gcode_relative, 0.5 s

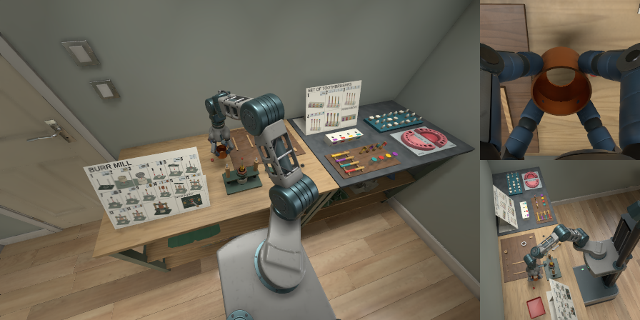R 621 82 938, -1 0 -100, 69 72 -1, 54, tips 0 -36 157, 37 0 158, 0 37 157, -36 0 157. Base. Head -15 50. Camera 15 143 1562, 62 -17 -77, -26 -97 0

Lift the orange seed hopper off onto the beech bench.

G91 G1 X2.8 Y0.6 Z-63.0 A0.0 B0.0 C0.0 S39.1
M100 (middle) 1.0 0.0 0.1
